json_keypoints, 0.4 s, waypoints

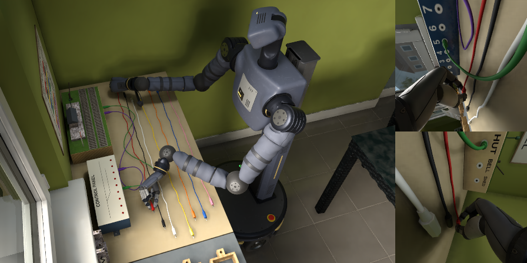R 557 -567 17, -2 -82 -57, 100 -6 5, 0, tips 14 36 124, 17 57 126, 6 44 67, -10 40 59, -21 40 53. L 603 185 19, 9 82 -57, -100 7 -5, 0, tips 14 -36 124, 16 -57 126, 6 -44 68, -10 -40 60, -21 -40 54. Base. Camera 799 962 1413, -29 -59 -76, -92 38 5
{"right": {"points": [559.7, -468.4, 85.5, 547.5, -566.3, 16.4, 567.4, -567.4, 17.4], "thumb": [14.0, 36.3, 124.0], "index": [16.6, 57.4, 125.8], "middle": [6.5, 44.3, 67.4], "ring": [-9.9, 40.0, 59.3], "little": [-21.4, 40.1, 53.5]}, "left": {"points": [592.8, 86.9, 87.4, 593.2, 185.4, 18.2, 613.2, 184.0, 19.2], "thumb": [14.3, -36.0, 124.0], "index": [15.9, -57.2, 125.6], "middle": [6.2, -44.4, 67.5], "ring": [-9.7, -39.8, 59.7], "little": [-21.2, -40.0, 54.0]}, "base": [0.0, 0.0, 0.000]}

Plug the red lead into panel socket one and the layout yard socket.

{"right": {"points": [554.5, -438.3, 135.7, 552.4, -534.8, 63.6, 572.9, -533.7, 64.4], "thumb": [15.0, 42.4, 122.0], "index": [16.6, 49.4, 122.8], "middle": [6.5, 44.3, 63.9], "ring": [-10.0, 41.9, 57.1], "little": [-21.4, 41.1, 51.6]}, "left": {"points": [590.2, 84.1, 139.4, 598.1, 180.4, 67.5, 617.7, 176.2, 66.9], "thumb": [15.3, -41.0, 123.0], "index": [16.9, -50.1, 123.6], "middle": [6.2, -44.4, 64.5], "ring": [-10.2, -41.8, 57.7], "little": [-21.0, -40.5, 52.7]}}
